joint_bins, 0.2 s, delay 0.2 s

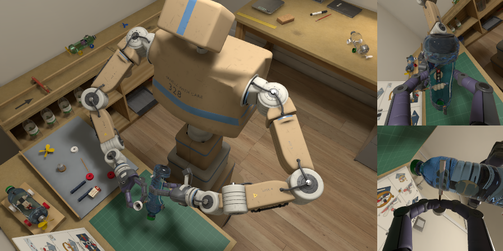R joints 62 17 -115 72 44 13 29, 485 64 149, 39 91 13, -69 19 69, 0, tips 0 -8 131, 0 7 131. L joints 73 49 -83 104 -34 21 109, 407 77 162, 5 -89 -46, -75 27 -61, 45, tips 0 33 145, 0 -29 146. Torso joints 538. Base. Camera 710 410 1087, -50 -34 -79, -56 83 0

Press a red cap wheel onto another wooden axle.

128 128 128 128 128 128 128 30 128 126 128 128 131 128 128 128 128 128 128 128 128 61 128 128 128 128 128 128 128 128 128 128
